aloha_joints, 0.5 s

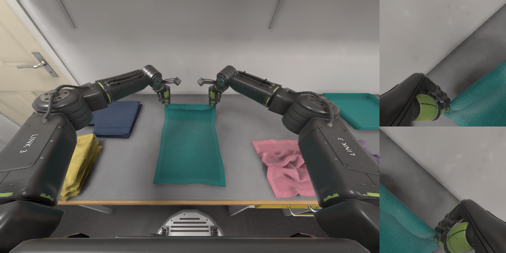R joints 85 21 -89 59 68 -60 38, 676 -124 891, -8 0 -100, 99 10 -8, 1, tips 15 34 124, 22 50 125, 5 50 126, -13 47 122, -27 49 110. L joints 89 21 -97 59 73 -56 39, 677 128 893, -8 0 -100, -99 10 8, 0, tips 15 -44 125, 22 -56 127, 1 -52 127, -13 -47 121, -28 -49 109. Torso joints 379. Base. Head 0 49. Camera 103 0 1345, 66 0 -75, 0 -100 0
[1.555, 0.368, -1.689, 1.024, 1.282, -0.980, 0.680, 0.00, 0.015, -0.044, 0.125, 0.022, -0.056, 0.127, 0.001, -0.052, 0.127, -0.013, -0.047, 0.121, -0.028, -0.049, 0.109, 1.488, 0.364, -1.556, 1.022, 1.184, -1.041, 0.660, 0.01, 0.015, 0.034, 0.124, 0.022, 0.050, 0.125, 0.005, 0.050, 0.126, -0.013, 0.047, 0.122, -0.027, 0.049, 0.110, 0.379, 0.000, 0.000, 0.000, -0.001, 0.849]

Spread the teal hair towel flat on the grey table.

[1.518, 0.328, -1.715, 0.937, 1.311, -0.935, 0.637, 0.00, 0.021, -0.088, 0.096, 0.019, -0.026, 0.112, 0.005, -0.037, 0.118, -0.013, -0.047, 0.122, -0.027, -0.049, 0.109, 1.444, 0.321, -1.556, 0.929, 1.186, -1.004, 0.612, 0.00, 0.021, 0.079, 0.099, 0.018, 0.023, 0.111, 0.005, 0.036, 0.118, -0.013, 0.047, 0.122, -0.027, 0.049, 0.110, 0.380, 0.000, 0.000, 0.000, 0.001, 0.849]
